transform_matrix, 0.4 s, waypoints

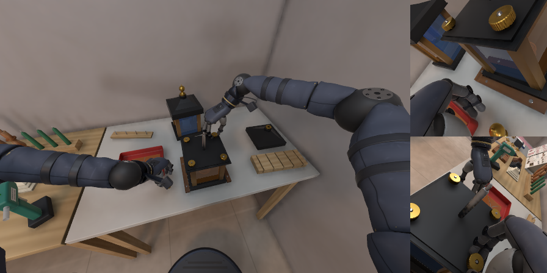R 560 -40 179, 0 -1 -100, -32 95 -1, 18, tips 14 30 124, 24 62 125, 6 63 125, -10 43 56, -22 42 51. L 411 160 77, 0 0 -100, -97 26 0, 40, tips 15 -19 124, 24 -74 125, 6 -74 125, -10 -40 66, -21 -39 60. Base. Head 0 45. Camera 132 -1 590, 71 0 -70, 0 -100 0
right matrix: -0.948 -0.319 -0.001 0.560 -0.319 0.948 -0.009 -0.040 0.003 -0.008 -1.000 0.179; gripper: 0.018; thumb: 0.014 0.030 0.124; index: 0.024 0.062 0.125; middle: 0.006 0.063 0.125; ring: -0.010 0.043 0.056; little: -0.022 0.042 0.051
left matrix: -0.259 -0.966 0.003 0.411 -0.966 0.259 0.004 0.160 -0.005 -0.002 -1.000 0.077; gripper: 0.040; thumb: 0.015 -0.019 0.124; index: 0.024 -0.074 0.125; middle: 0.006 -0.074 0.125; ring: -0.010 -0.040 0.066; little: -0.021 -0.039 0.060
base: 0.000 0.000 0.000
head: 0.001 0.782

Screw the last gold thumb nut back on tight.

right matrix: -0.905 0.425 0.004 0.561 0.425 0.905 0.004 -0.039 -0.002 0.005 -1.000 0.180; gripper: 0.004; thumb: 0.016 0.036 0.123; index: 0.023 0.058 0.124; middle: 0.007 0.060 0.124; ring: -0.010 0.043 0.055
left matrix: -0.259 -0.966 0.003 0.411 -0.966 0.259 0.005 0.161 -0.005 -0.002 -1.000 0.077; gripper: 0.039; thumb: 0.015 -0.020 0.124; ring: -0.010 -0.041 0.066
head: 0.002 0.783
